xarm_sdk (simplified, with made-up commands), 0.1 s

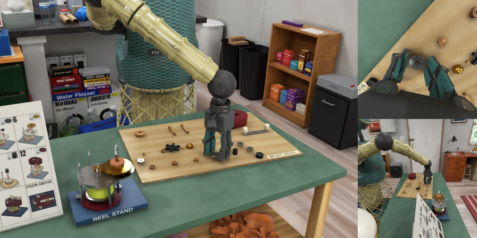R 719 214 32, 0 0 -100, -68 -74 0, 46. Camera 1755 49 631, -91 3 -42, 3 100 2
arm.set_servo_cartesian([719.3, 213.6, 31.6, 179.8, 0.1, -42.5])
arm.set_gripper_position(352)

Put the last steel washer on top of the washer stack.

arm.set_servo_cartesian([719.4, 213.6, 31.4, 179.9, 0.1, -42.4])
arm.set_gripper_position(276)
